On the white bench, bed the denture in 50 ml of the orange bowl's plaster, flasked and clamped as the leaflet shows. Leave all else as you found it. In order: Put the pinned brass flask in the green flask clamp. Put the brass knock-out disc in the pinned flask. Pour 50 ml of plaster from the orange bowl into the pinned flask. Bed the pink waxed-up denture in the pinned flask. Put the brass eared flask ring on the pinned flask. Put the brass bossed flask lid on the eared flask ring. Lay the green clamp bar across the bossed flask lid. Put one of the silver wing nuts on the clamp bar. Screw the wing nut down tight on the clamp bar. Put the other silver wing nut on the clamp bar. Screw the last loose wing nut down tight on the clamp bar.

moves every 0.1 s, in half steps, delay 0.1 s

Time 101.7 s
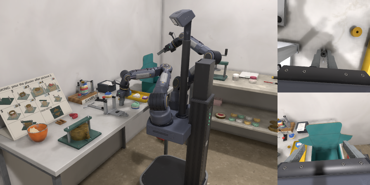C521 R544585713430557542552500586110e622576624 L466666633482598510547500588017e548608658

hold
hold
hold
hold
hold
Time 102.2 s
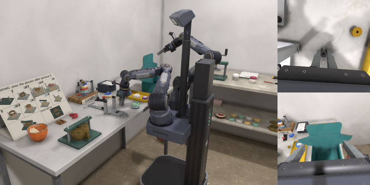C521 R544585713430557542552500586110e622576624 L466666633482598510547500588017e548608658

L499502499
hold
hold
L498474496500496500500
L497444494501492501500e504482493
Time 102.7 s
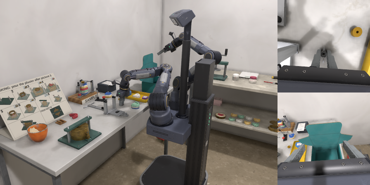C521 R544585713430557542552500586110e622576624 L466664633482598510546500589017e548607658

L495416487501484501500e499472489
L491402478500478500500e490464488
L484398464499476499500e475454486
L479404449499476499500e463452485
L473418435500476500500e454448479
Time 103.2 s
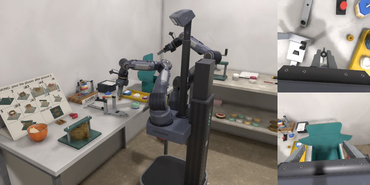C521 R544585713430557542552500586110e622576624 L463639626480598506529500596017e544597654

L467430424500476500500e456432465
L463440412500476500500e447432460
L460454407500476500500e436448466
L457466401500476500500
L457476399499476501500
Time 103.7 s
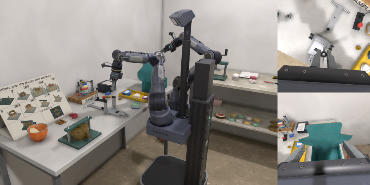C521 R544585713430557542552500586110e622576624 L453625603480598502507499600017e528582645

L457486399499476501500
L459492400500476500500
L457498396500476500500
L457504396500476500500
L457510396499476501500
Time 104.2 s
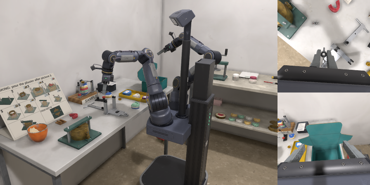C521 R544585713430557542552500586110e622576624 L441623576480598498485499599017e506575633

L459516400499476501500
L459522400499474501500
L459526400500476500500
L460532404500476500500
L463538412499478501500e423526451
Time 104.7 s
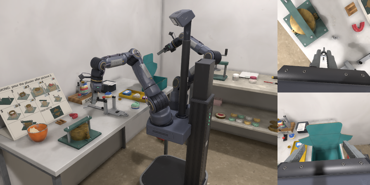C521 R544585713430557542552500586110e622576624 L430630549482598493463499593017e486574617

L473542435499482501500e435534468
L482538457499486501500
L493522480
L498506496
L501500501500500500500
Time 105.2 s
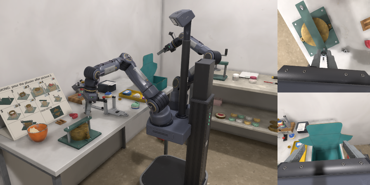C521 R544585713430557542552500586110e622576624 L426637538482598491454499589017e476579612

hold
L501500501500498500500
L500500503500488500500
L500502503500478500500
L501504501500470500500
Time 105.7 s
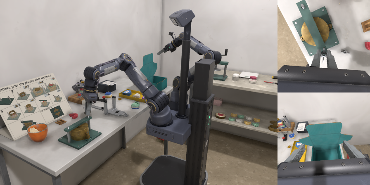C521 R544585713430557542552500586110e622576624 L426638539483598489446500584017e475581613

L501506501500468500500
L501506501499478499500
L501504501
L501504501500512500500
L501506501500526500500
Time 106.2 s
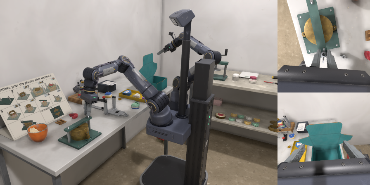C521 R544585713430557542552500586110e622576624 L426639539485598487436500577017e473584615

L501506501499530501500
L501506501499528501500
L500504503501518501500
hold
hold
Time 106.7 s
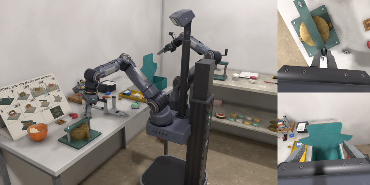C521 R544585713430557542552500586110e622576624 L426640539482598490452500588017e475580613

L501500501500500500529
hold
hold
hold
hold
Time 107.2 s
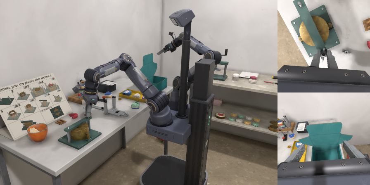C521 R544585713430557542552500586110e622576624 L426641539482598490452500588033e475580613

L500500500
hold
hold
L503498500501500499500
L503496500507500490500e484506485
